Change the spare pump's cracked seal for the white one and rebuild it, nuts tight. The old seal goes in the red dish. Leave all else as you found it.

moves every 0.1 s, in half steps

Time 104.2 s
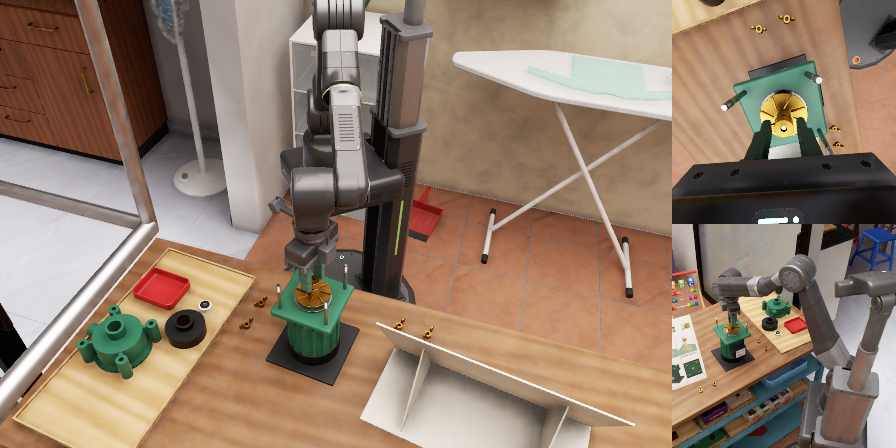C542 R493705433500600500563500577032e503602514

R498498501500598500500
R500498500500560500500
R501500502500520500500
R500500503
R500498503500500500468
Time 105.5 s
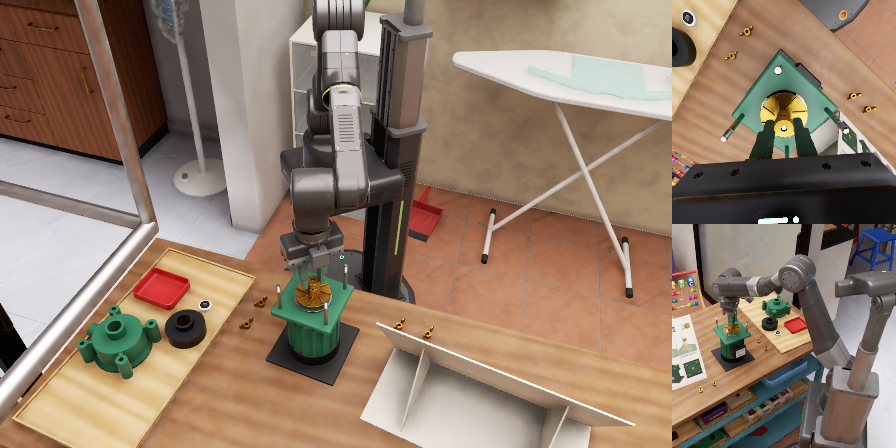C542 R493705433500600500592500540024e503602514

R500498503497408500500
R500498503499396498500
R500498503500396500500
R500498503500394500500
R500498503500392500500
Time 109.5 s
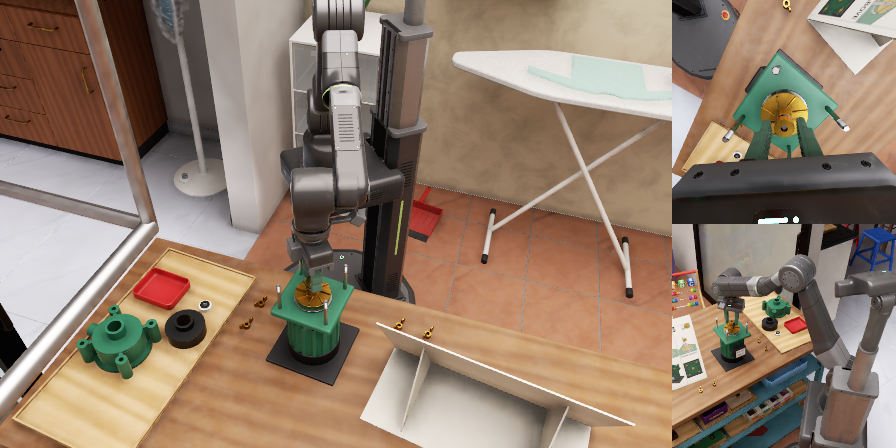C542 R493705433500600501527501404032e503602514

R498498501500606500500
R498500501500606500500
R500500503500606500500
R500498503500606500500
R501498502500606500500
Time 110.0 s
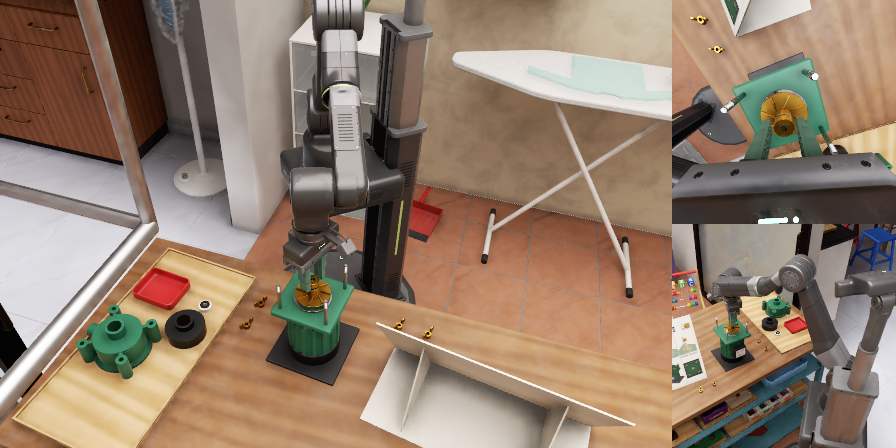C542 R493705433500600500431500427032e503602514

R501498502500606500500
R498498501500606500500
R498498501500606500500
R500500503500606500500
R500500503500606500500
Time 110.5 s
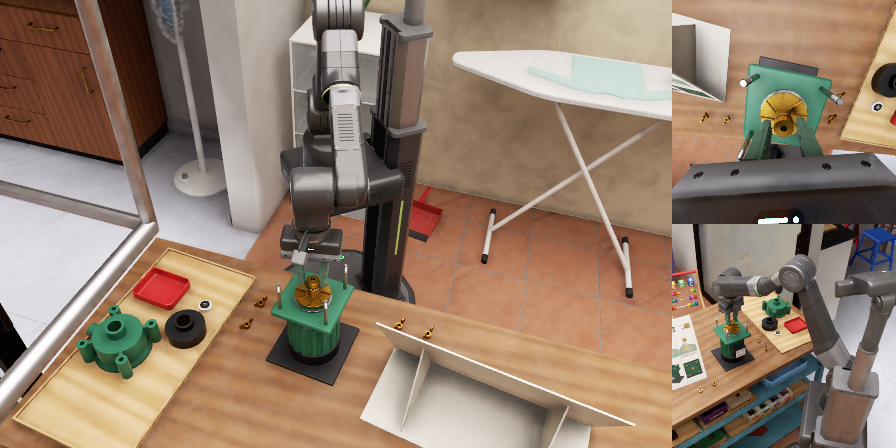C542 R493705433500600500402500521032e503602514

R500498503500606500500
R500498503500606500500
R501498502499606498500
R500498500499606498500
R498500501500606500500
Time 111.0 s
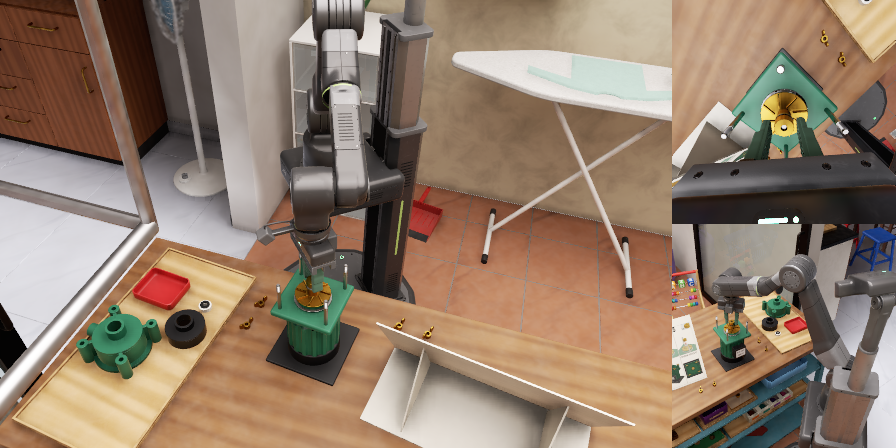C542 R493705433500600500467500594032e503602514

R500500503500606500500
R500498503500606500500
R500498503500606500500
R500500503500606500500
R500500503500606500500
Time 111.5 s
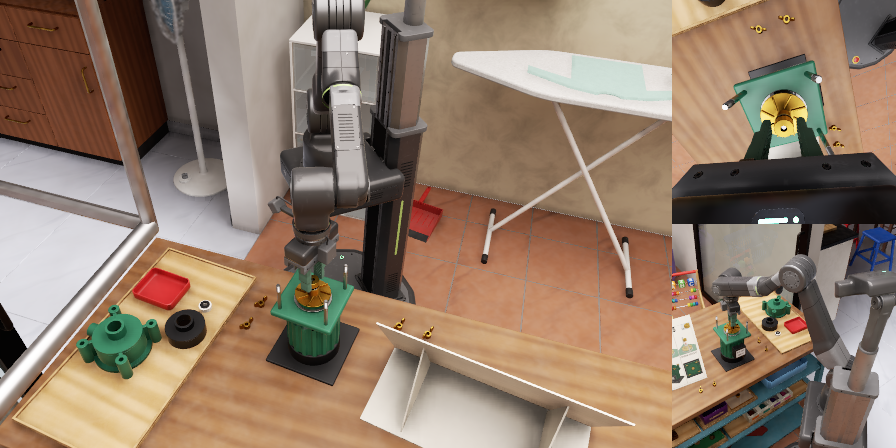C542 R493705433500600500564500577032e503602514

R498498501500598500500
R498498501500560500500
R501498502500520500500
hold
R500498503500500500468
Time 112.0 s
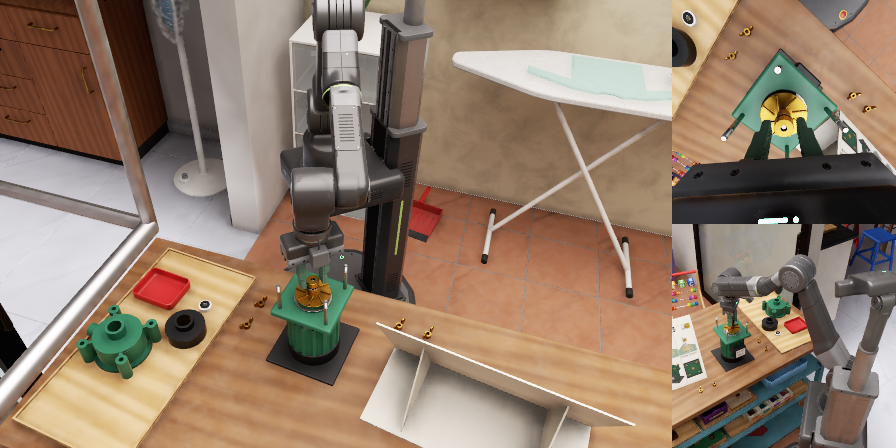C542 R493705433500600500592500539032e503602514

hold
hold
hold
hold
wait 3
R498498501499454498500
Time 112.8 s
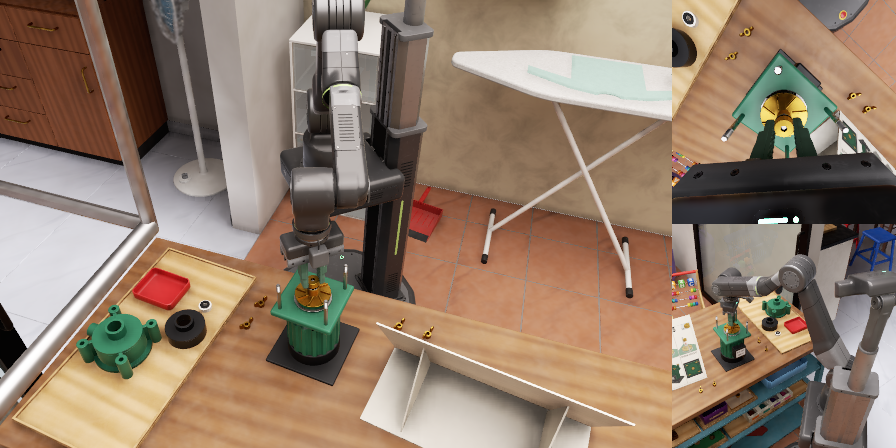C542 R493705433500600500592500539023e503602514

R498498501499408498500
R498498501498394501500
R501498502498394501500
R501498502500394500500
R501498502500394500500
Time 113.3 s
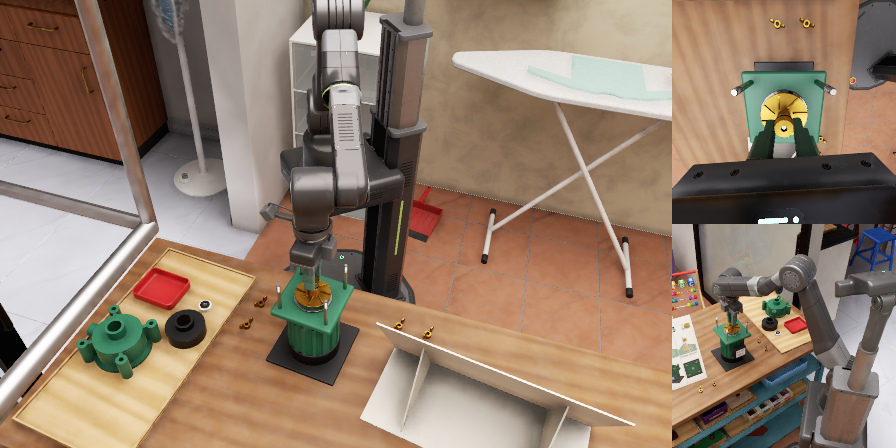C542 R493705433500600500520500598023e503602514

R501498502500394500500
R500498503500394500500
R500498503499394498500
R500498503500394500500
R500498503500394500500
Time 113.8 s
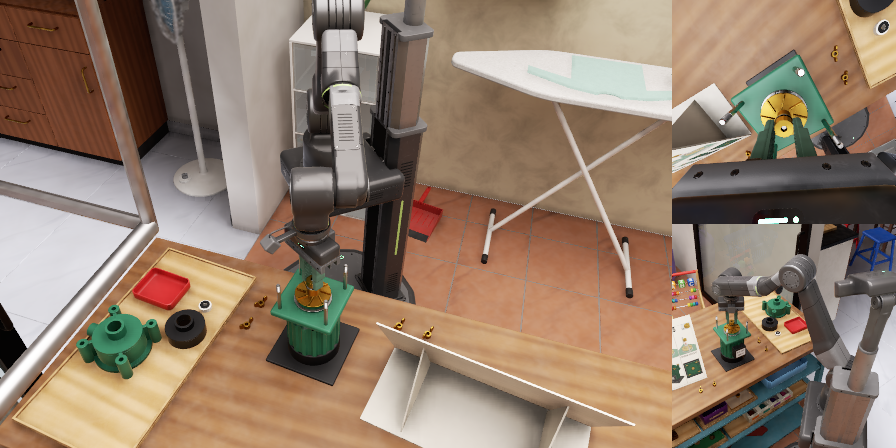C542 R493705433500600500427500568023e503602514

R500498503500394500500
R500498503500394500500
R500498503500394500500
R500498503500394500500
R500498503500394500500
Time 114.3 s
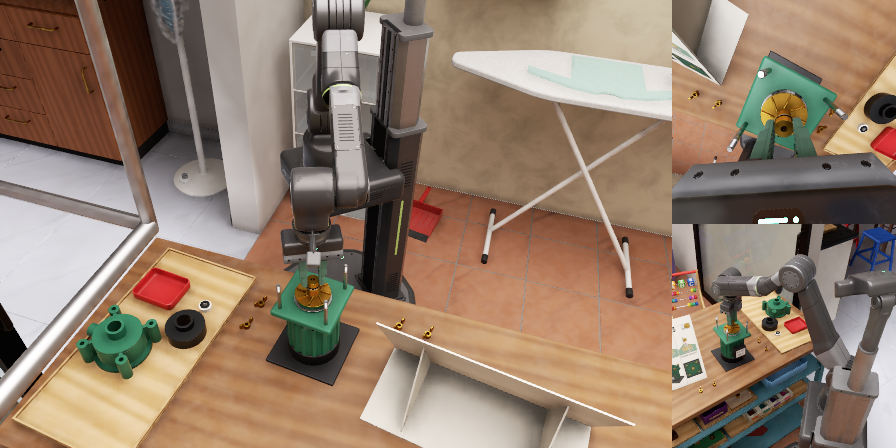C542 R493705433500600500404500473023e503602514

R500498503500394500500
R500498503500394500500
R500498503500394500500
R498498504500394500500
R498498504500394500500
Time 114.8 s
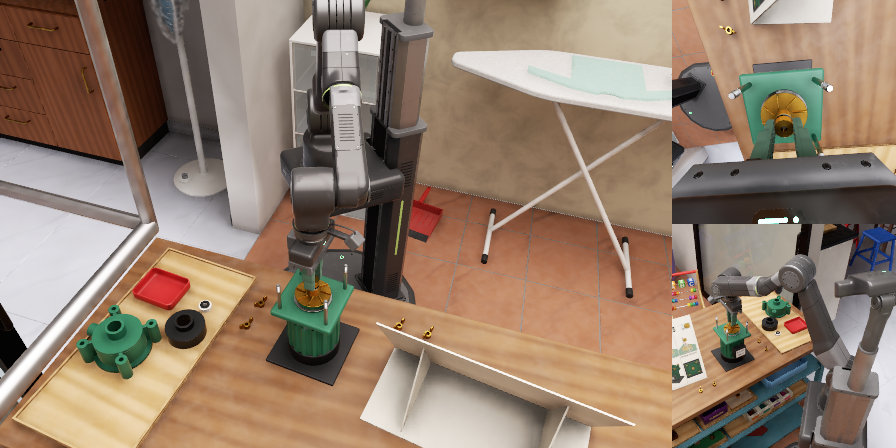C542 R493705433500600500473500404023e503602514

R498498504500394500500
R498498501500394500500
R498498501500394500500
R498498501499392498500
R498498501500392500500
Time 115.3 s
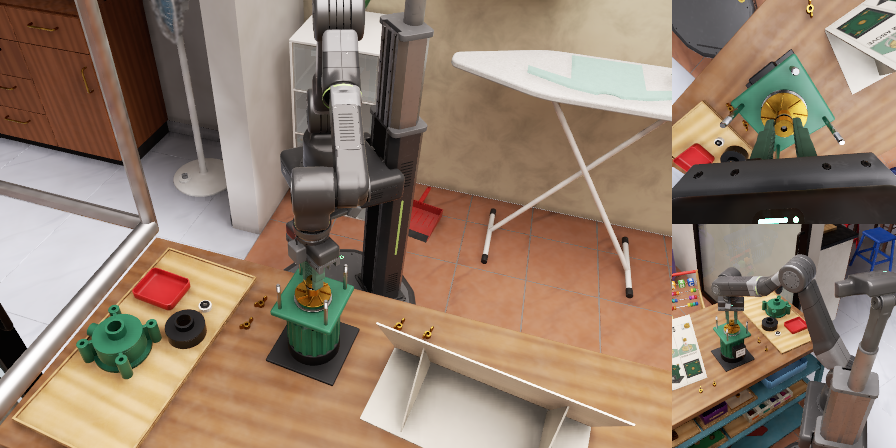C542 R493705433500600500568500427023e503602514

R498498501500394500500
R498498501499402498510
R498500501500440500509
R498500501500480500500
hold
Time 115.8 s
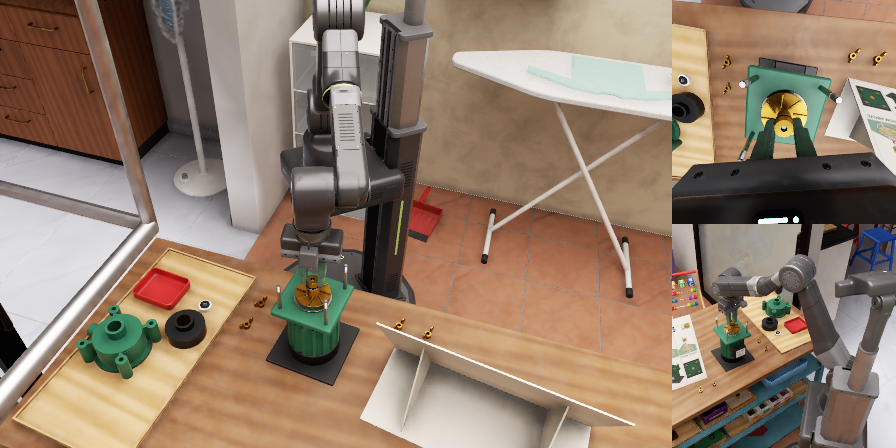C542 R493705433500600501599500486027e503602514

hold
hold
R500498503500508500500
R500498503500546500500
R501498502500586500500
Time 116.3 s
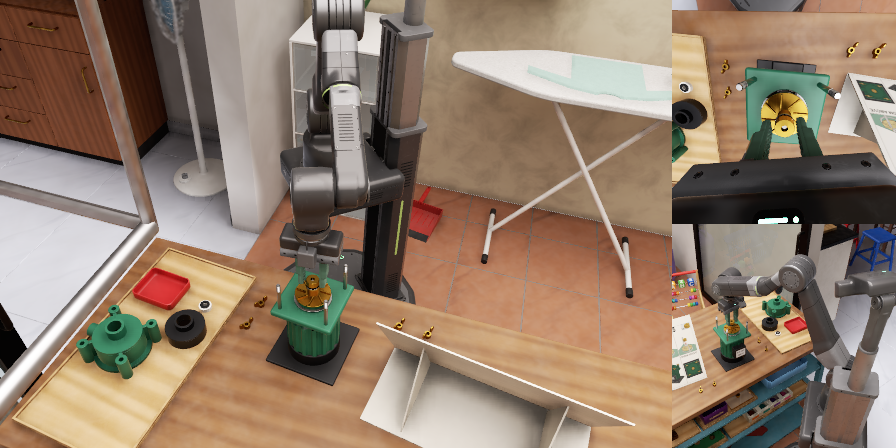C542 R493705433500600501596500471032e503602514

R501498502500602500500
R500498503500606500500
R500498503500606500500
R500498503500606500500
R498500501500606500500
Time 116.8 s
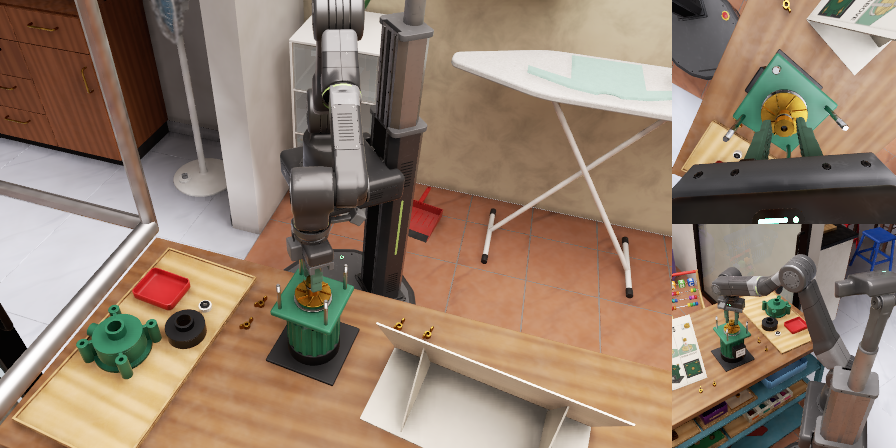C542 R493705433500600500527500404032e503602514

R498500501500606500500
R500498503500606500500
R500498503500606500500
R501498502500606500500
R501500502500606500500
